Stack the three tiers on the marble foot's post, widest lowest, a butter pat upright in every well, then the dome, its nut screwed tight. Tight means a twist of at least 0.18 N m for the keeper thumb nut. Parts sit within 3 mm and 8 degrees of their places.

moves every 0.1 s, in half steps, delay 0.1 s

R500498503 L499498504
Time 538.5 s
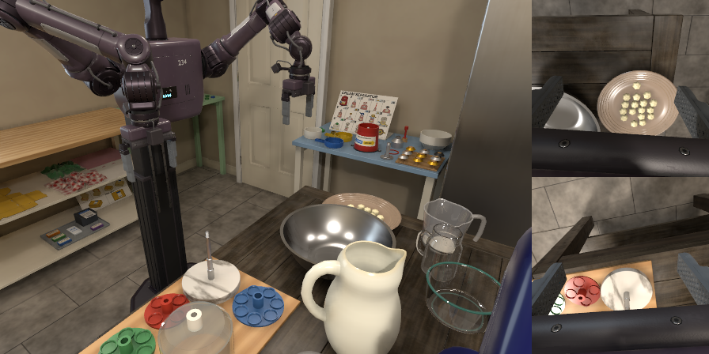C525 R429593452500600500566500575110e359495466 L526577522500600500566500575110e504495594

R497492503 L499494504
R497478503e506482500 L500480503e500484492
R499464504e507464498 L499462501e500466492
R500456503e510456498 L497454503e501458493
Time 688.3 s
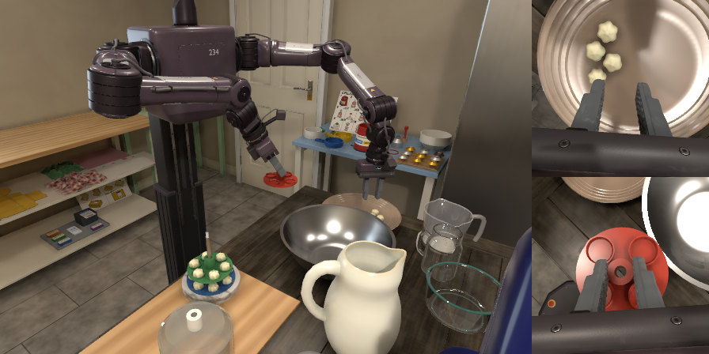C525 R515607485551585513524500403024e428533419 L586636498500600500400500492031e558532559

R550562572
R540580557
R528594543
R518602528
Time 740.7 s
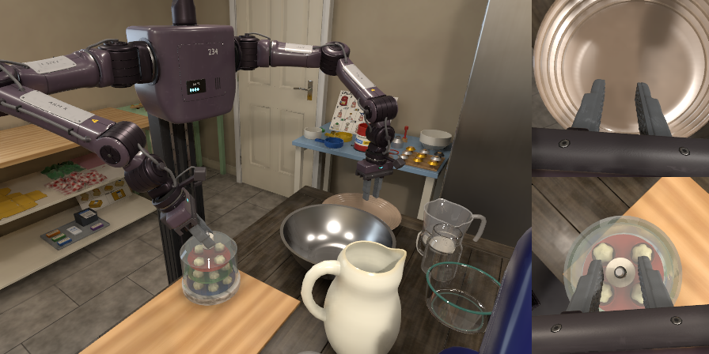C525 R468620418551585513525500403038e364533425 L586636498500600500409500459030e558534559

R497500503
hold
hold
hold
R487478499
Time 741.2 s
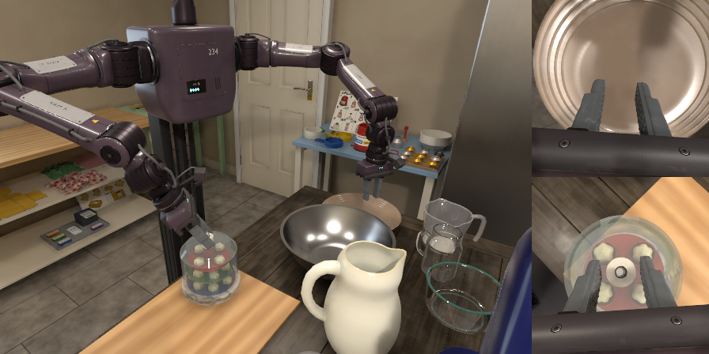C525 R468621418551585513525500403038e364533425 L586636498500600500409500459030e558534559

R473454494
R458432483
R451422468500504500503
R457436441500508500500
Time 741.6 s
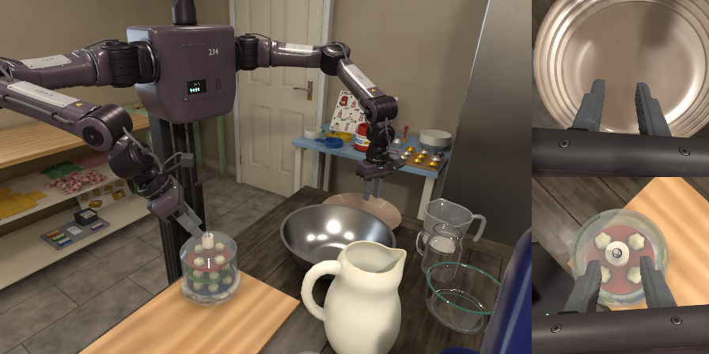C525 R461609415551585512524500403038e358531429 L586636498500600500409500459030e558534559

R470462412500512500500
R484482394500514500500
R492494388500516500500
R492500388500518500500
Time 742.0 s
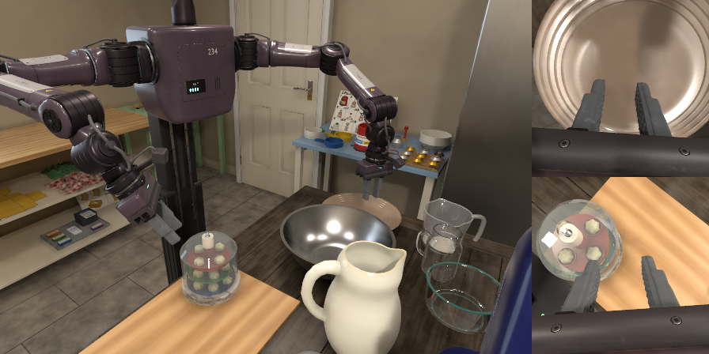C525 R456602398553585508516500401041e356530431 L586636498500600500409500459030e558534559

R491502393500518500500
R490508394499516501500e551492466
R490518397499516501500e560492466
R491534401497516500500
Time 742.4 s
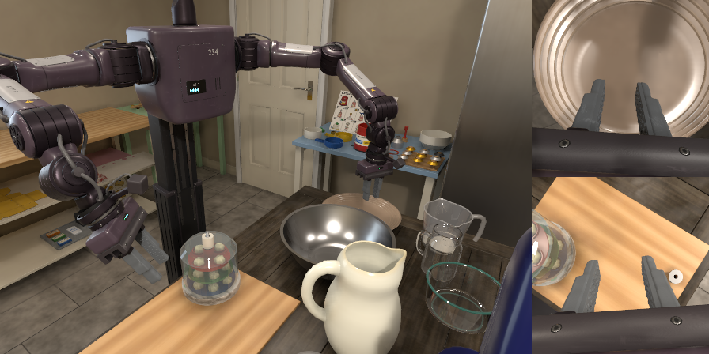C525 R454604373553585502503501400041e365530425 L586636498500600500409500459030e558534559

R492558413499514499500
R495578429499512499500
R496592449499508501500
R496600469499506501500
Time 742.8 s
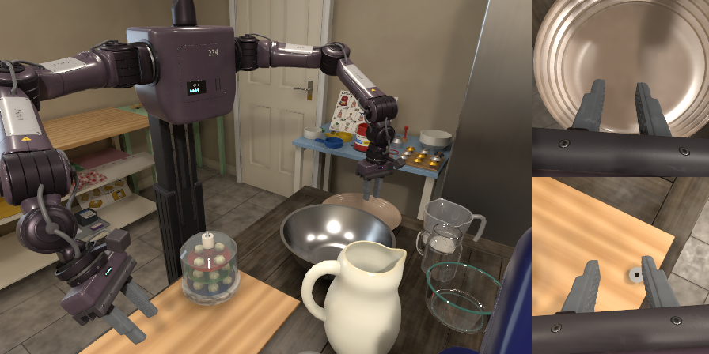C525 R453618351553585496492501400041e378533419 L586636498500600500409500459030e558534559

R498600484
R497580497
R499554504
R499528507
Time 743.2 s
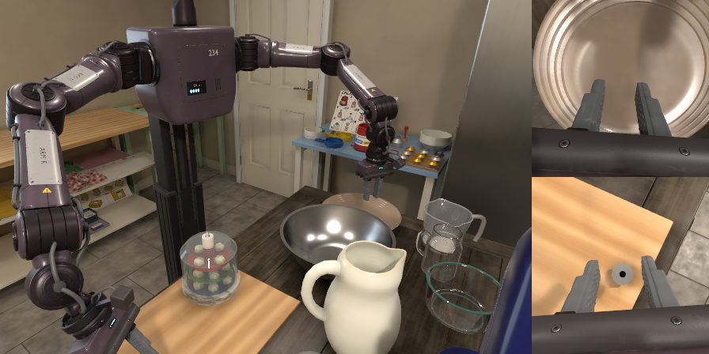C525 R452638347553585495490501400041e389542417 L586636498500600500409500459030e558534560

hold
hold
hold
hold
hold
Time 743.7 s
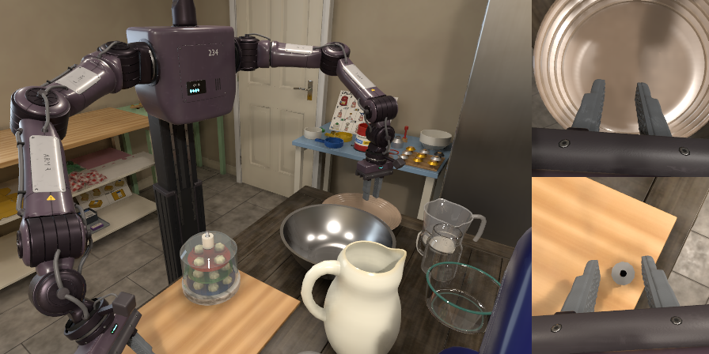C525 R452640347553585495490500400041e390545417 L586636498500600500409500459030e558534560

R500498506
R500496506
hold
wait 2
R500514503
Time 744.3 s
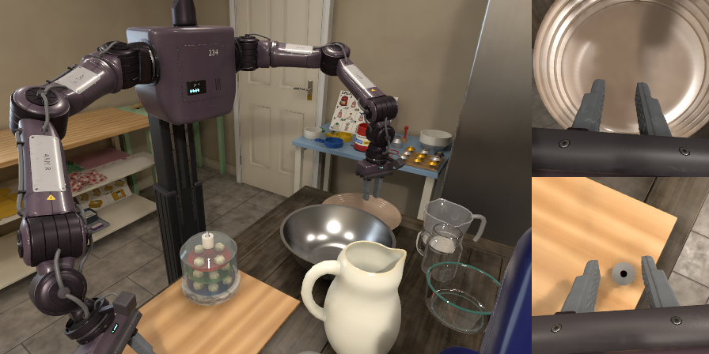C525 R452640347553585495490500400041e390544417 L586636498500600500409500459030e558534560

R499530501
R499536501
R499534501
R499528504
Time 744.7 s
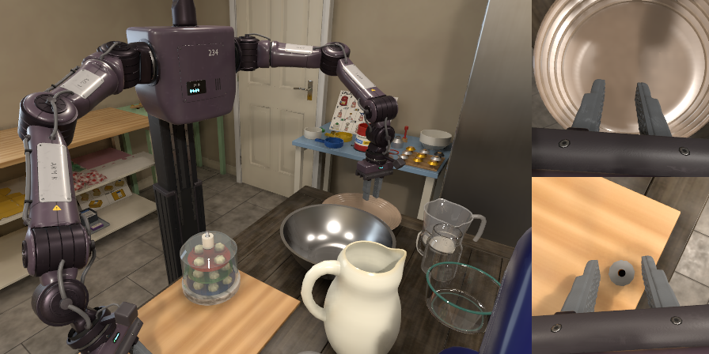C525 R452646347553585495490500400041e394548417 L586636498500600500409500459030e558534560

R500520506
R499510507
hold
hold
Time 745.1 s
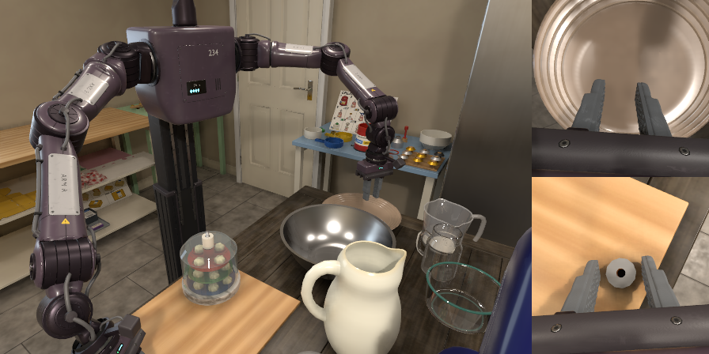C525 R452651347553585495490500400041e397552418 L586636498500600500409500459030e558534560

R499496504499500499482
R500498503
hold
hold
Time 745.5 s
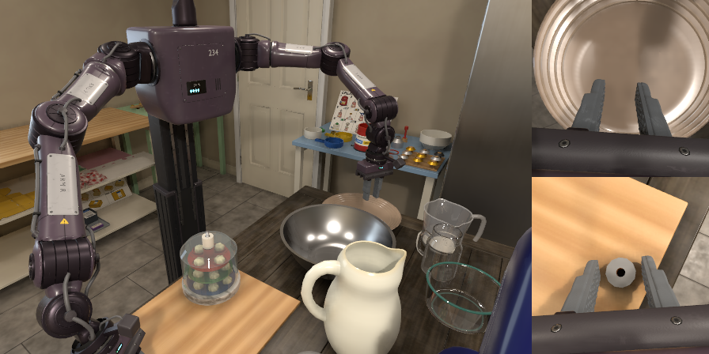C525 R452651347553584495490500400041e397552418 L586636498500600500409500459030e558534560

hold
hold
R499498504500500500493
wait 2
R499474504
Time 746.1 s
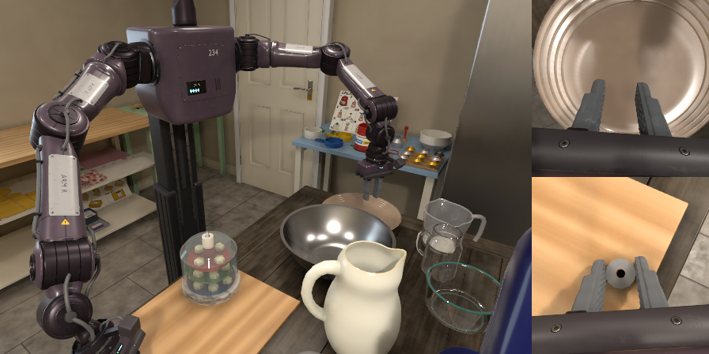C525 R452651347553584495490500400028e397552418 L586636498500600500409500459030e558534560

R499446504
R499414504500500500500
R499396507
R499388513
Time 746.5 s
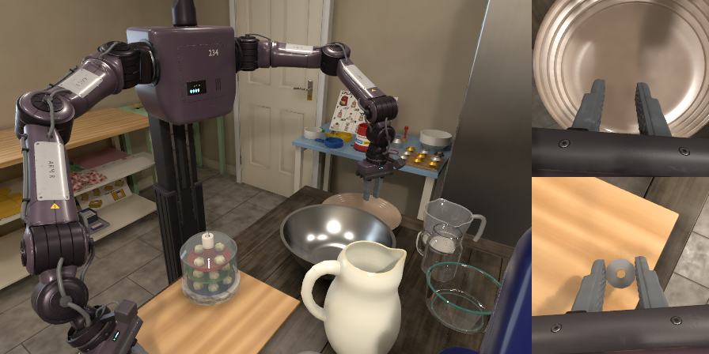C525 R452641347553585494490500401028e390545417 L586636498500600500409500459030e558534560

R504390523
R510402539
R515418558
R518442572
